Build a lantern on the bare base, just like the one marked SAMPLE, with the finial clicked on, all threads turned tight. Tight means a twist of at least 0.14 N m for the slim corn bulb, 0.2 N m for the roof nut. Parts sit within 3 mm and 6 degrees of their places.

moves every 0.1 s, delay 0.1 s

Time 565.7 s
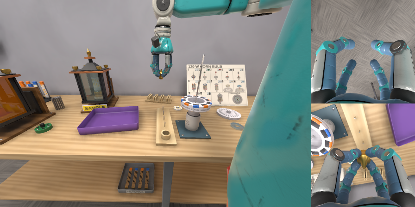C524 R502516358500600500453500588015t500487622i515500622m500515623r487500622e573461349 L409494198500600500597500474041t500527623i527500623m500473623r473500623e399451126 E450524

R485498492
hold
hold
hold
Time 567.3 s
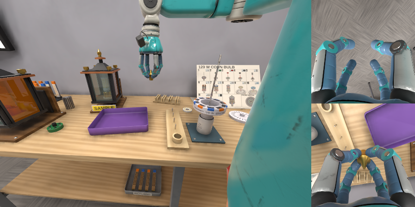C524 R496516356500600500454500589015t500487622i515500622m500515623r487500622e569462351 L409494197500600500597500474041t500527623i527500623m500473623r473500623e399451126 E450524

B559505571
Ri459500461m499458460r538500464 B561506573
R500498500500499500500 B563508571
B561510560
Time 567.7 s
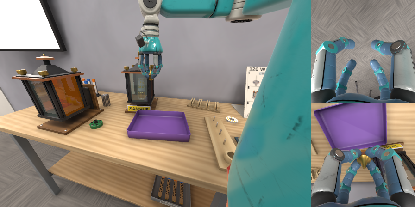C524 R496516355500600500453500588015t500487622i515500622m500515623r487500622e569462350 L409494197500600500597500474041t500527623i527500623m500473623r473500623e399451125 E450524

B556511545
R501499499 B547512534
B539513522
R502498498 B528514509
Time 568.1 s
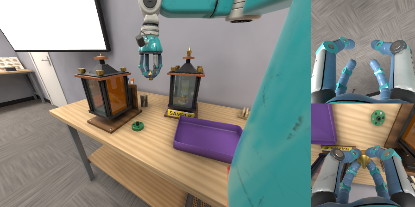C524 R496517355500600500453500588015t500487622i515500622m500515623r487500622e566462353 L409494197500600500597500474041t500527623i527500623m500473623r473500623e399451125 E450524

R502498499500501500500 L501499500 B515515497
hold
hold
hold
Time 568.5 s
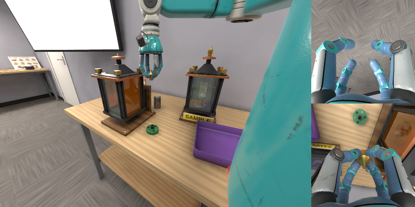C524 R497516356500600500454500589015t500487622i515500622m500515623r487500622e569462350 L410494197500600500597500474041t500527623i527500623m500473623r473500623e399451126 E450524

hold
hold
hold
R502498499
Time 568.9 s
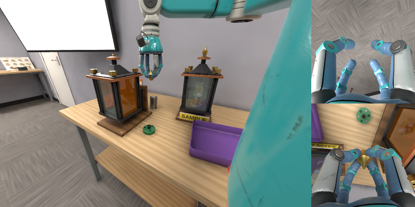C524 R497516355500600500454500589015t500487622i515500622m500515623r487500622e569462350 L409494198500600500597500474041t500527623i527500623m500473623r473500623e399451126 E450524

hold
hold
hold
R491488504 B500500500
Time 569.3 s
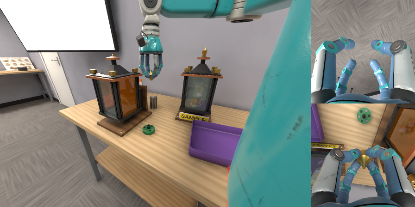C524 R497516355500600500454500589015t500487622i515500622m500515623r487500622e569462350 L409494198500600500597500474041t500527623i527500623m500473623r473500623e399451126 E450524

R479477508
R468469512
R466463513
R466461513
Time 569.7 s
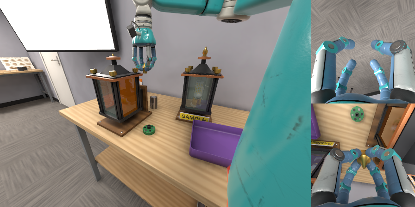C524 R486506360500600500454500589015t500487622i515500622m500515623r487500622e556460352 L409494198500600500597500474041t500527623i527500623m500473623r473500623e400451126 E450524

R464463514500499500500
R460466516
R460472516
R465482514
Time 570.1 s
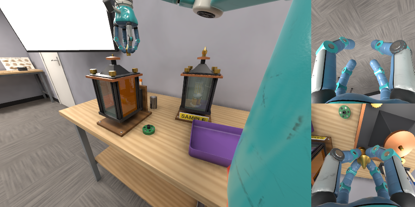C524 R467490368501600499453501588015t500487622i515500622m500515623r487500622e534456350 L409494198500600500597500474041t500527623i527500623m500473623r473500623e399451126 E450524

R472491511
R485497507
R496498502
R501498500
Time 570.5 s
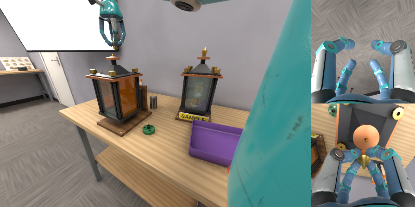C524 R459488371501600500453500588015t500487622i515500622m500515623r487500622e524455347 L409494198500600500597500474041t500527623i527500623m500473623r473500623e400451126 E450524

hold
R500500498
R496505492
R493508487
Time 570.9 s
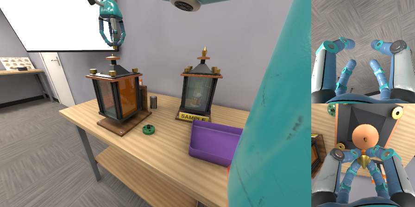C524 R459488371500600500453500588015t500487622i515500622m500515623r487500622e524455347 L409494198500600500597500474041t500527623i527500623m500473623r473500623e399451126 E450524

R495507490
R499504496e501501501
R501503500e501500501
R501502500e503500500
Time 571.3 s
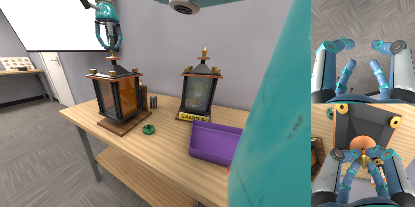C524 R457493367500600500453500588015t500487622i515500622m500515623r487500622e524457347 L409495198500600500597500474041t500527623i527500623m500473623r473500623e399451126 E450524

R500502499
R500501499i459500460m499458460r538500465
R501501499m499458460
Rm499458460
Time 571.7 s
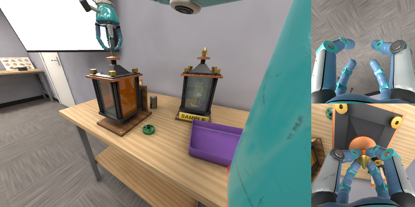C524 R457494367500600500453500588015t500487622i515500622m500515623r487500622e525457347 L409494198500600500597500474041t500527623i527500623m500473623r473500623e399451126 E450524

Rm499458460
Rm499458460
Rm499458460
R501502500m499458460
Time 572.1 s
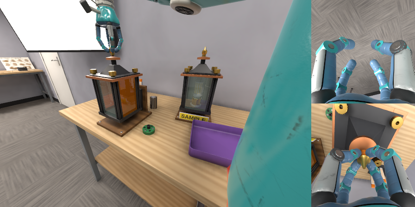C524 R457494367500600500453500588015t500487622i515500622m500515623r487500622e525457347 L409494198500600500597500474041t500527623i527500623m500473623r473500623e399451126 E450524

R501506500m499458460
R500508499m499458460
R500510499m499458460
R500510500m499458460
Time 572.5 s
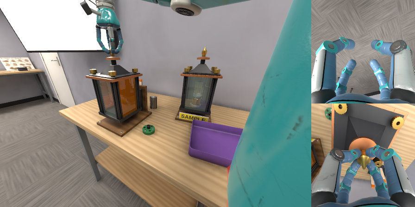C524 R457495368500600501453499588015t500487622i515500622m500515623r487500622e525458348 L409494198500600500597500474041t500527623i527500623m500473623r473500623e399451126 E450524

Ri460500461r539500462
hold
hold
R500505500
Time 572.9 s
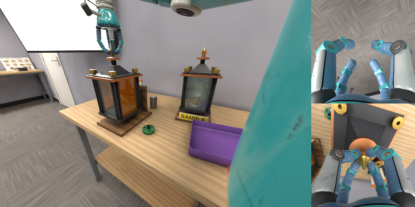C524 R457495368499600501453499588015t500487622i515500622m500515623r487500622e525458348 L409494198500600500597500474041t500527623i527500623m500473623r473500623e399451126 E450524

R500501499
R500498499
R500495499
R500494499
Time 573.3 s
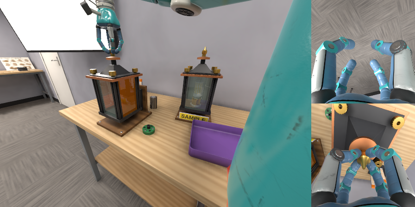C524 R457495367500600500453500588015t500487622i515500622m500515623r487500622e525457347 L409494198500600500597500474041t500527623i527500623m500473623r473500623e399451126 E450524

hold
hold
R500497499t500518489i475500484m500474483r524500484
R500498499t500500499i499500500m500499500r501500500
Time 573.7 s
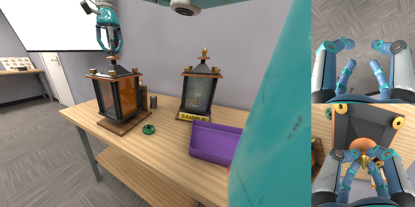C524 R457495367500600500453500588015t500486622i515500622m500515623r487500622e525457347 L409494198500600500597500474041t500527623i527500623m500473623r473500623e399451126 E450524

Rt500499500i501500500m500501500r499500500
R500499499t500498500i502500500m500502500r498500500
Rt500498499i502500499m500502499r498500499
Rt500501499i499500499m500499499r501500499
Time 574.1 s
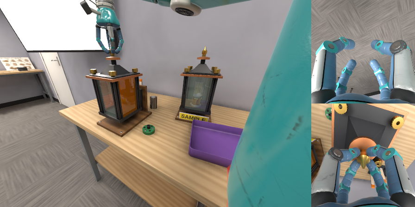C524 R457495367500600500453500588021t500483623i517500623m500517623r483500623e525457347 L409494198500600500597500474041t500527623i527500623m500473623r473500623e399451126 E450524

R501497499t500492500i508500500m500508500r492500500
R501492499m500508500r490500500
R502480499
R505471496t500497501r496500501
